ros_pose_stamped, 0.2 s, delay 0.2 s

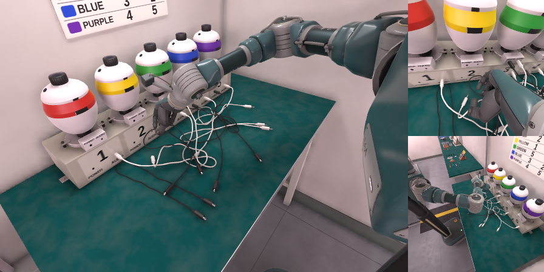R 604 -137 111, 21 42 -88, 72 -68 -15, 11, tips 18 28 106, 18 66 108, 6 43 74, -10 41 66, -21 39 59. Base. Camera 221 305 538, 34 -70 -62, -91 -41 -3
pose: {position: {x: 0.6038, y: -0.1373, z: 0.1110}, orientation: {x: -0.898, y: -0.367, z: -0.185, w: 0.160}}
gripper: {position: 0.0114}
thumb: {thumb_x: 0.0177, thumb_y: 0.0279, thumb_z: 0.1062}
index: {index_x: 0.0176, index_y: 0.0655, index_z: 0.1076}
middle: {middle_x: 0.0064, middle_y: 0.0432, middle_z: 0.0740}
ring: {ring_x: -0.0101, ring_y: 0.0407, ring_z: 0.0658}
little: {little_x: -0.0213, little_y: 0.0394, little_z: 0.0593}
base: {forward: 0.0000, left: 0.0000, turn_left: 0.000}

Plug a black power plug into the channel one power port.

pose: {position: {x: 0.5377, y: -0.0648, z: 0.0821}, orientation: {x: -0.781, y: -0.576, z: -0.176, w: 0.165}}
thumb: {thumb_x: 0.0176, thumb_y: 0.0276, thumb_z: 0.1061}
index: {index_x: 0.0176, index_y: 0.0653, index_z: 0.1076}
middle: {middle_x: 0.0064, middle_y: 0.0432, middle_z: 0.0741}
ring: {ring_x: -0.0102, ring_y: 0.0407, ring_z: 0.0659}
little: {little_x: -0.0210, little_y: 0.0395, little_z: 0.0593}
base: {forward: -0.0002, left: 0.0000, turn_left: 0.000}
